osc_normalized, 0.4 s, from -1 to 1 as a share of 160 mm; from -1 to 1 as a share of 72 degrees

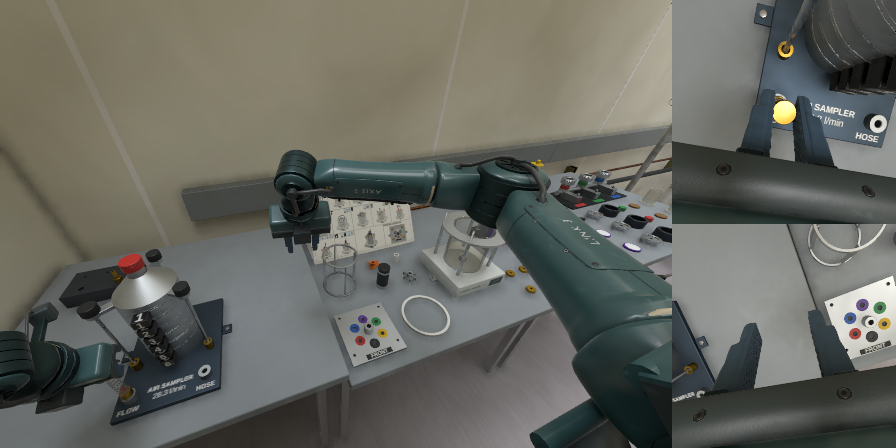R 546 -106 223, 34 -5 -94, -16 -99 -1, 42. L 453 277 106, 42 0 -91, -1 -100 0, 17. Base. Camera 113 -30 573, 78 -28 -56, -34 -94 0

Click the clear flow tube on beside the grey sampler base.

[0.000, 0.000, 0.000, 0.000, 0.000, 0.000, 0.23, -0.003, 0.002, 0.002, 0.000, 0.000, 0.000, 0.34, 0.000, 0.000, 0.000]
